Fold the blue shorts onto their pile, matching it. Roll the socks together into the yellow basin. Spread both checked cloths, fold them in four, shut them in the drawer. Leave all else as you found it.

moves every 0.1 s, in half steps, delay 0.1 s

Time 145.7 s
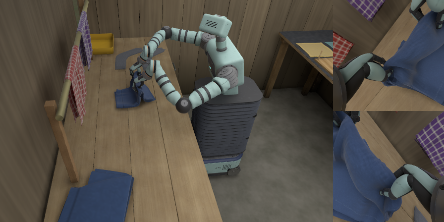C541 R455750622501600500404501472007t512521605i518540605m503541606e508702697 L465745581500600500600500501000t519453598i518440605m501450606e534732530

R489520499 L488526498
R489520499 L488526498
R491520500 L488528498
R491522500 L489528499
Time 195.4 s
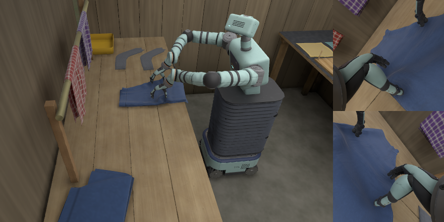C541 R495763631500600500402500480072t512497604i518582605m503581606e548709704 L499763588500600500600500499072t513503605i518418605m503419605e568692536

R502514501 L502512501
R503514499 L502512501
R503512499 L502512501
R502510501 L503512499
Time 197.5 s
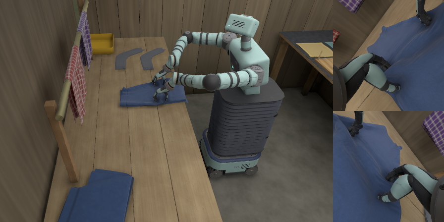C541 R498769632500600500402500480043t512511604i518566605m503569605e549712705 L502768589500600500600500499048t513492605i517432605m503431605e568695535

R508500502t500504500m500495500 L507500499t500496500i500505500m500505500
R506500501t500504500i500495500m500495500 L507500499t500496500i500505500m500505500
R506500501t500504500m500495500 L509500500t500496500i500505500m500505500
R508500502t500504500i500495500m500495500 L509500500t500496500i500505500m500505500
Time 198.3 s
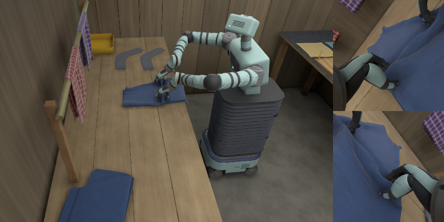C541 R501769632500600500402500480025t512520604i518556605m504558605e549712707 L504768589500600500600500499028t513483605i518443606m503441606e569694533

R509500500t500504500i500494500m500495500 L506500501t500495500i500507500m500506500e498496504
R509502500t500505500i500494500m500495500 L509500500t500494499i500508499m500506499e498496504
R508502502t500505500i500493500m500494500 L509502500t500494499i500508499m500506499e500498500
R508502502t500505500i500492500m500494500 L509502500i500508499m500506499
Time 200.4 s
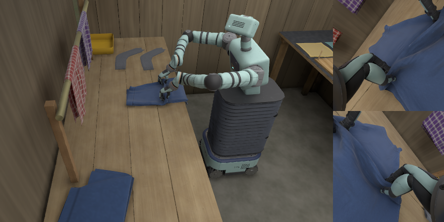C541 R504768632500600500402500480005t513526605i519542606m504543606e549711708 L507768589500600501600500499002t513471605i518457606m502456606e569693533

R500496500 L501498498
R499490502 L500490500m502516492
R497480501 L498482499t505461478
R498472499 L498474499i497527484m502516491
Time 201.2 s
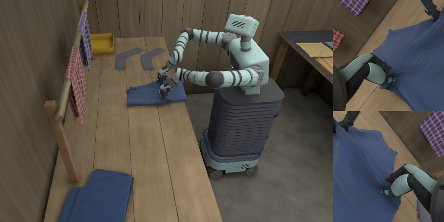C541 R502760632500600500402500480004t513526605i519542605m503543606e549706708 L506759589500600500600500499002t513471605i518457606m503457606e571688532

R499470497 L500470500
R499468497 L498470499
R498470499 L498470499
R498472499 L498470499
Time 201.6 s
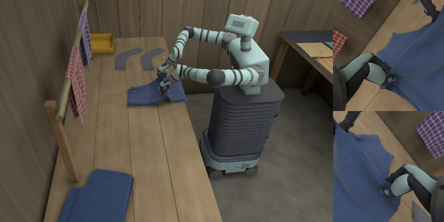C541 R502753632500600500402500480004t513526605i519542605m503543606e549703708 L505753589500600500600500499002t513471605i518457606m503457606e572684532

R498476499 L500476500
R500482500 L502484501
hold
hold
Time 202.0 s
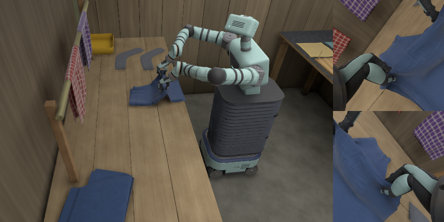C541 R501749632500600500402500480004t513526605i519542605m503543606e549701707 L505749589500600500600500499002t513471605i518457606m503457606e572683532

L502498501
hold
hold
R500486500500500504500 L500488500498500504500
R498474499498500508500 L498474499499500506500
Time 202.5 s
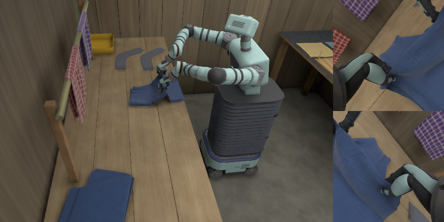C541 R501748632499600500402499480004t513526605i519542605m503543606e549700708 L505748589499600500600501499002t513471605i518457606m503457606e573682532

R496460500497500510500 L496460498501500510500e509482496
R494450499498500512500 L494452499501500514500e511476497
R494446499498500515500 L492446498498500515500
R491448500497500514500 L490448497499500513500
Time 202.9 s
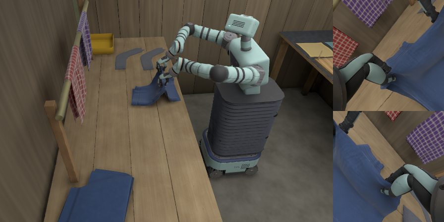C541 R499738631490599498403490480004t513526605i519542605m503543606e550696708 L503738588490599500599510499002t513471605i518457606m503457606e575677531

R489448499497500514500 L489448499501500514500
R488448498497500514500 L489448499500500516500
R488448498497500514500 L489448496498500515500
R488448498498500515500 L489448496499500513500
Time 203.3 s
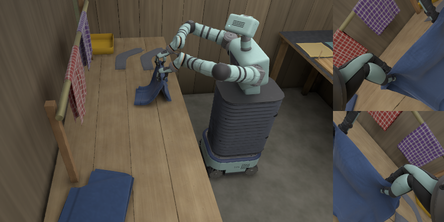C541 R496727631480598496404479480004t513526605i519542605m503543606e551693709 L499727588479598500598521499002t513471605i518457606m503457606e577674530

R488448498498500517500 L486450497500500516500
R485450498498500517500 L486450497499500518500
R485452498498500517500e503484499 L485450498499500518500t505461478
R483450498495500518500 L483450498501500519500
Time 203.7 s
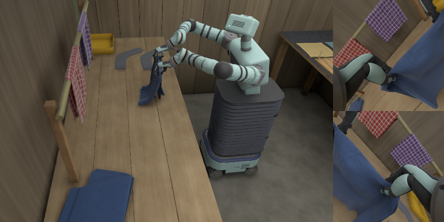C541 R492716630468595494407468481004t513526605i519542605m503543606e551689709 L495716587467595500595533499001t513471605i518456606m503457606e579672529

R481450497495500518500 L481450497501500519500e504492500
R480450498497500519500 L480452496499500518500e502490505
R479452497497500519500 L478454495499500518500e500494504
R477454496497500519500 L477454496501500519500
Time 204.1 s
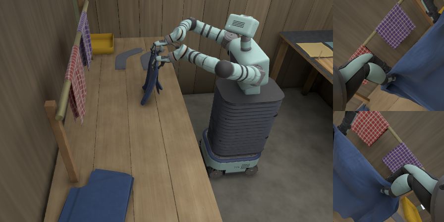C541 R486705629456589491412455482004t513526605i519542605m503543606e551687708 L490705586455589500589545499001t513470605i518456606m503457607e580670529

R477454496497500519500 L477454496501500519500
R477456496498500517500 L477456496499500518500
R481464497497500514500 L480462496498500515500
R488474498496500511500 L486472497500500512500
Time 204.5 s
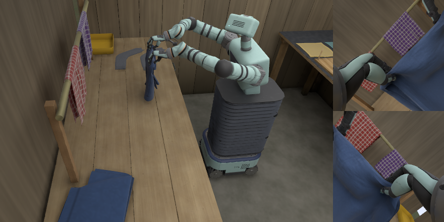C541 R480696628446583489418445483004t513526605i519542605m503543606e551686706 L484696585445583500583555499001t513470605i518456606m503457607e579670530

R494486499
hold
R504498502 L503498499
R504498502
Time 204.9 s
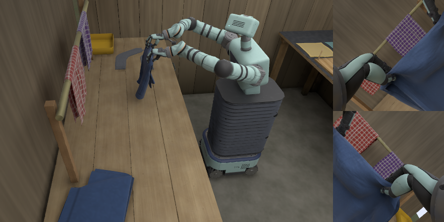C541 R479695628444582488420443484004t513526605i519542605m503543606e551686706 L483694585443582501582557499001t513470605i518456606m503457607e579670530

hold
hold
hold
hold
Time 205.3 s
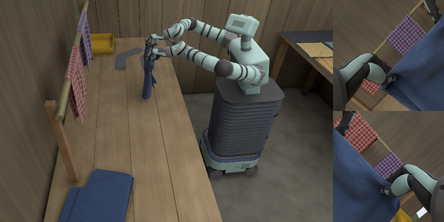C541 R479694628444582488420443484004t513526605i519542605m503543606e551686706 L483694585443582501582557499001t513470605i518456606m503457607e579670530

hold
hold
hold
hold
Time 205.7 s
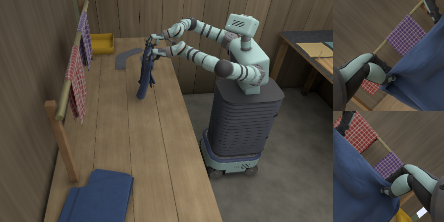C541 R479694628444582488420443484004t513526605i519542605m503543606e551686706 L483694585443582501582557499001t513470605i518456606m503457607e579670530

hold
hold
hold
hold
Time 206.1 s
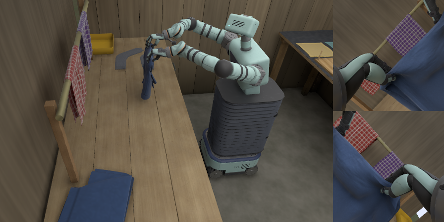C541 R479694628444582488420443484004t513526605i519542605m503543606e551686706 L483694585443582501582557499001t513470605i518456606m503457607e579670530

hold
hold
hold
hold
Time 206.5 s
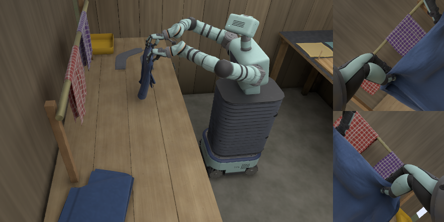C541 R479695628444582488420443484004t513526605i519542605m503543606e551686706 L483694585443582501582557499001t513470605i518456606m503457607e579670530

hold
hold
hold
hold
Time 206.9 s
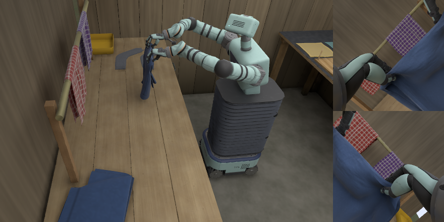C541 R479694628444582488420443484004t513526605i519542605m503543606e551686706 L483694585443582501582557499001t513470605i518456606m503457607e579670530

hold
hold
hold
hold
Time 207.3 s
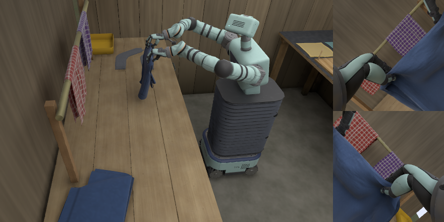C541 R479695628444582488420443484004t513526605i519542605m503543606e551686706 L483694585443582501582557499001t513470605i518456606m503457607e579670530

hold
hold
hold
hold
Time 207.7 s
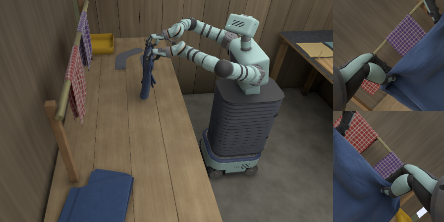C541 R479694628444582488420443484004t513526605i519542605m503543606e551686706 L483694585443582501582557499001t513470605i518456606m503457607e579670530

hold
hold
hold
hold
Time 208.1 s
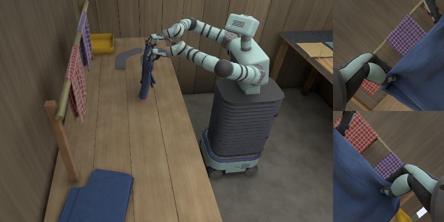C541 R479695628444582488420443484004t513526605i519542605m503543606e551686706 L483694585443582501582557499001t513470605i518456606m503457607e579670530

hold
hold
hold
hold
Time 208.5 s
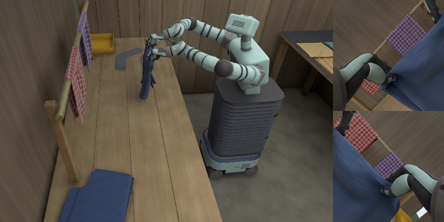C541 R479695628444582488420443484004t513526605i519542605m503543606e551686706 L483694585443582501582557499001t513470605i518456606m503457607e579670530

hold
hold
hold
hold
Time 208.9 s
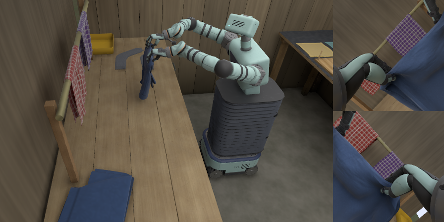C541 R479695628444582488420443484004t513526605i519542605m503543606e551686706 L483694585443582501582557499001t513470605i518456606m503457607e579670530

hold
hold
hold
hold
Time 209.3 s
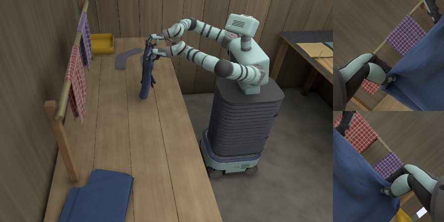C541 R479695628444582488420443484004t513526605i519542605m503543606e551686706 L483694585443582501582557499001t513470605i518456606m503457607e579670530

hold
hold
B500502500
B502506500
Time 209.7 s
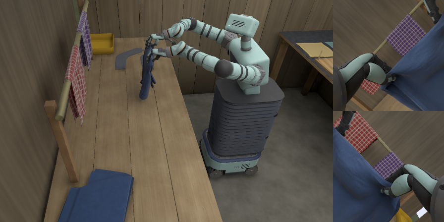C541 R479695628444582488420443484004t513526605i519542605m503543606e551686705 L483694585443582501582557499001t513470605i518456606m503457607e579670530

B503511500
B505516500
B507522500
B508528500
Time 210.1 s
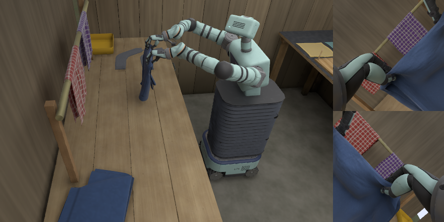C541 R478694622444582488420443484004t513526605i519542605m503543606e550686698 L482694578443582501582557499001t513470605i518456606m503457607e578670523

B509533500
B511537500
B512542500
B514547500
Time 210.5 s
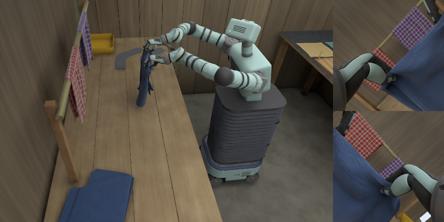C541 R475694605444582488420443484004t513526605i519542605m503543606e547686682 L479694562443582501582557499001t513470605i518456606m503457607e575670506

B515551500
B516554501
B517558501
B518561500
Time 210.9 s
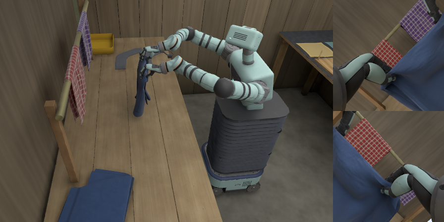C541 R472694580444582488420443484004t513526605i519542606m503543606e543686657 L475694537443582500582557499001t513470605i518456606m503457607e572670482

B518564500
B519565500
B519567500
B520569501
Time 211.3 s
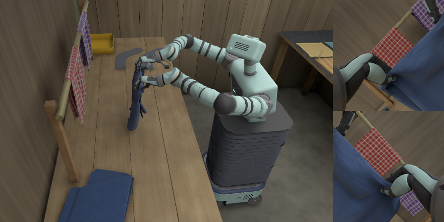C541 R467694550444582488420443484004t513526605i519542606m503543606e539686628 L471694507443582501582557499001t513470605i518456606m503457607e567670452

B520570501
B520570500
B520570500
B521570500
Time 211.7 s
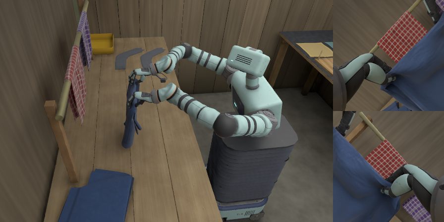C541 R462695518444582488420443483004t513526605i519542606m503543606e534686596 L466694475443582501582557499001t513470605i518456606m503457607e563670420

B520569500
B519567500
B519565501
B519563501
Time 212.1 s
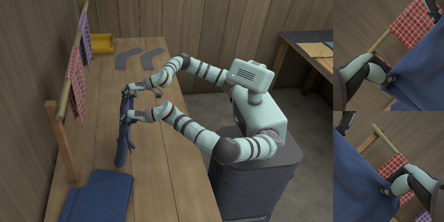C541 R458694487444582488420443483004t513526605i519542606m503543606e529686565 L462694444443582501582557500001t513470605i518456606m503457607e558670389

B518561500
B517558500
B516555500
B515551500
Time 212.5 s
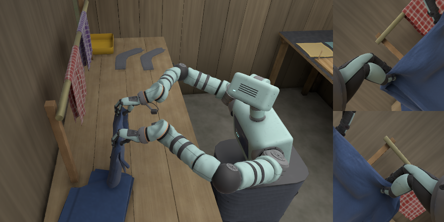C541 R454695460444582488420443483004t513526605i519542606m503543606e525686538 L458695417443582501582557500001t513470605i518456606m503457607e554670363

B513546500
B512542500
B511538500
B509533500
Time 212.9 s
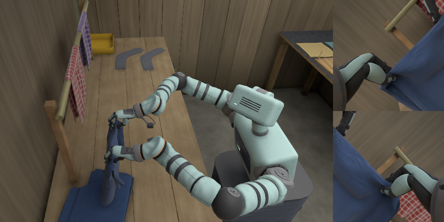C541 R451694441444582488420443483004t513526605i519542606m503543606e522686519 L455694398443582501582557500001t513470605i518456606m503457607e551670343

B508527501
B507522500
B505517500
B503511500
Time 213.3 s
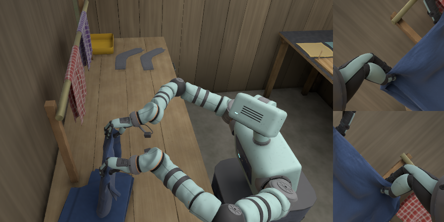C541 R449695430444582488420443483004t513526605i519542606m503543606e521686508 L453695387443582501582557500001t513470605i518456606m503457607e550670333

B501505500
hold
hold
hold
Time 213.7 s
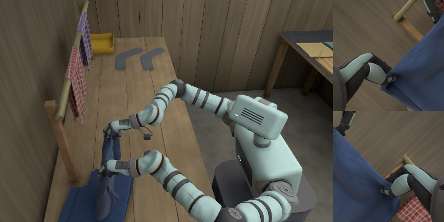C541 R449694429444582488420443483004t513526605i519542606m503543606e521686507 L453694386443582500582557499001t513470605i518456606m503457607e550670331

hold
L503498499
hold
hold
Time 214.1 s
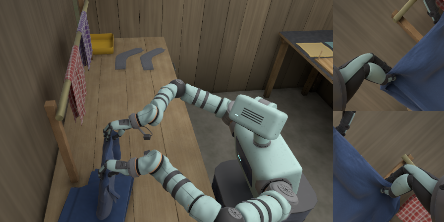C541 R449695429444582488420443483004t513526605i519542606m503543606e521686507 L453694386443582500582557500001t513470605i518456606m503457607e550670332

hold
hold
hold
hold
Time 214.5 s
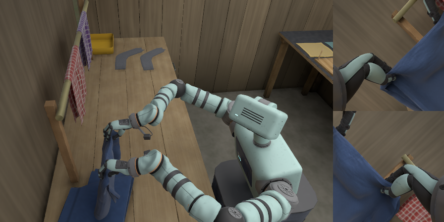C541 R449695429444582488420443483004t513526605i519542606m503543606e521686507 L453694386443582500582557500001t513470605i518456606m503457607e550670332

hold
hold
R504496500 L504496500
R504494500e496506498 L504494500e498508499
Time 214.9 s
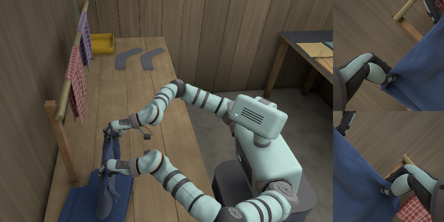C541 R449694429444582488420443483004t513526605i519542606m503543606e521686507 L453694386443582500582557500001t513470605i518456606m503457607e550670332

Re492514498 Le496516498
Re489522499 Le495522497
Re488524498 Le495524497
Re489526496 Le495526497
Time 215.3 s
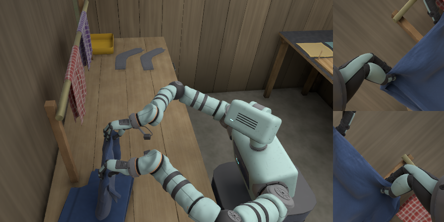C541 R449694429444582488420443483004t513526605i519542606m503543606e519690507 L453694386443582501582557500001t513470605i518456606m503457607e549674331

Re487528495 Le492530498
R504496500e489524496 L504494502e492528498
Re489524496 L504500502e492528498
R502498501 Le494520499
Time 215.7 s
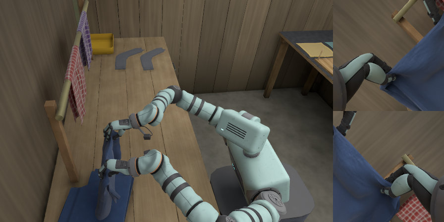C541 R449694429444582488420443483004t513526605i519542606m503543606e516696506 L453694386443582500582557500001t513470605i518456606m503457607e547681330

L503500499
hold
L504498500
hold
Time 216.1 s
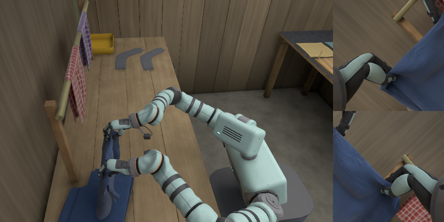C541 R449694429444582488420443483004t513526605i519542606m503543606e516696506 L454694386442582500582558500001t513470605i518456606m503457607e547682330

hold
hold
hold
R504498500
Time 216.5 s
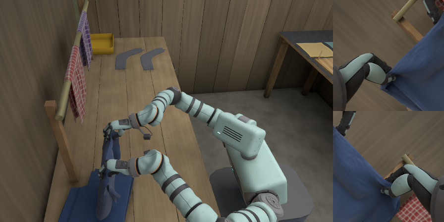C541 R449694429444582488420443483004t513526605i519542606m503543606e516697506 L453694386443582500582557500001t513470605i518456606m503457607e547682330

hold
hold
hold
hold
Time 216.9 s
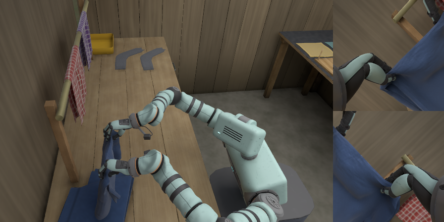C541 R449694429444582488420443483004t513526605i519542606m503543606e516696506 L453694386443582500582557500001t513470605i518456606m503457607e547682330

hold
hold
hold
hold
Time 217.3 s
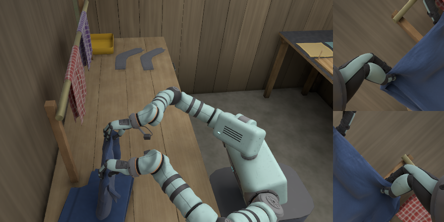C541 R449694429444582488420443483004t513526605i519542606m503543606e516696506 L453694386443582500582557500001t513470605i518456606m503457607e547682330

hold
hold
hold
hold
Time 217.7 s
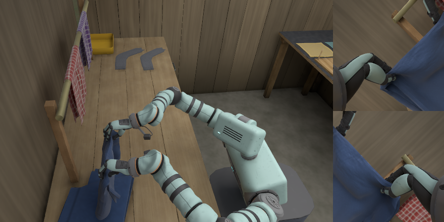C541 R449694429444582488420443483004t513526605i519542606m503543606e516696506 L453694386443582500582557500001t513470605i518456606m503457607e547682330

hold
hold
hold
hold
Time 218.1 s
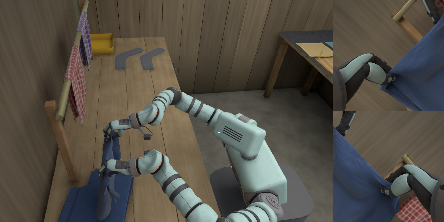C541 R449694429444582488420443483004t513526605i519542606m503543606e516696506 L453694386443582500582557500001t513470605i518456606m503457607e547682330

hold
hold
hold
hold
R501500498 L498500499499502502500
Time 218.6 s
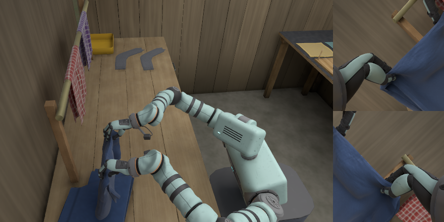C541 R449694429444582488420443483004t513526605i519542606m503543606e516696506 L453694386443582500582557500001t513470605i518456606m503457607e547682330

R497500496500502504500 L493500496501504503500
R493500492499504506500 L487500491502504505500
R490500490499506506500 L483500486501504507500
R490500490501508507500 L480500487501506507500
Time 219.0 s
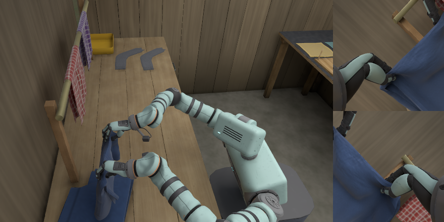C541 R447695428441580489421440486004t513526605i519542606m503543606e515697503 L450695384440580502580560498001t513470605i518456606m503457607e546684329

R490500490501506507500 L480500487501506507500
R490498490498506508500 L480500487501506507500
R490500490498506508500 L481500489501506507500
R490500490501506507500 L482500488500506509500
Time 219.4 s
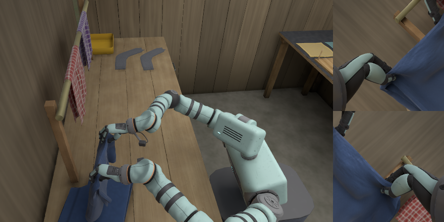C541 R444695425437577492424436490004t513526605i519542606m503543606e513698500 L445695382437577506577564494001t514470605i518455606m503457607e545687328

R490500490501506507500 L482500488500506509500
R490500490498506508500 L480500487501506507500
R490500490498506508500 L481500489501506507500
R490500490501506507500 L481502489501506507500
